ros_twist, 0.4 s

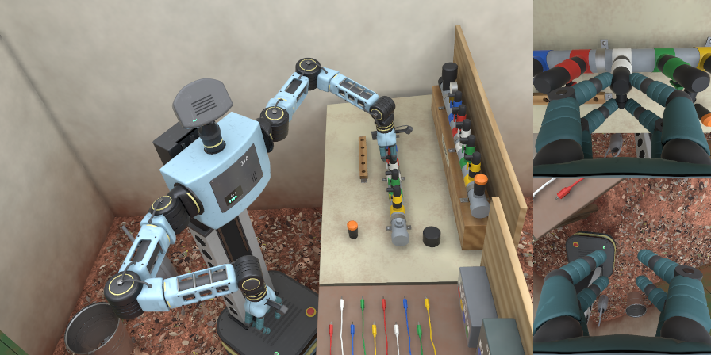R 403 -255 215, 0 0 -100, 12 -99 0, 35, tips 18 -25 131, 19 26 131, -19 25 131, -19 -25 131. L 314 529 166, 6 5 -100, 55 -84 -1, 15, tips 19 14 129, 19 -17 130, -19 -11 130, -19 10 129. Base. Camera 1041 -617 1380, -59 46 -67, 73 65 -20

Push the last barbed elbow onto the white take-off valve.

right_twist: {linear: {x: 0.003, y: 0.005, z: 0.000}, angular: {x: 0.00, y: 0.00, z: 0.00}}
right_gripper: {position: 0.035}
right_thumb: {thumb_x: 0.000, thumb_y: 0.000, thumb_z: 0.000}
right_index: {index_x: 0.000, index_y: 0.000, index_z: 0.000}
right_middle: {middle_x: 0.000, middle_y: 0.000, middle_z: 0.000}
right_ring: {ring_x: 0.000, ring_y: 0.000, ring_z: 0.000}
left_twist: {linear: {x: 0.004, y: 0.002, z: 0.026}, angular: {x: 0.00, y: 0.00, z: 0.00}}
left_gripper: {position: 0.000}
left_thumb: {thumb_x: 0.000, thumb_y: 0.000, thumb_z: 0.000}
left_index: {index_x: 0.000, index_y: 0.000, index_z: 0.000}
left_middle: {middle_x: 0.000, middle_y: 0.002, middle_z: -0.004}
left_ring: {ring_x: 0.000, ring_y: 0.000, ring_z: -0.003}
cmd_vel: {linear: {x: 0.000, y: 0.000}, angular: {z: 0.000}}
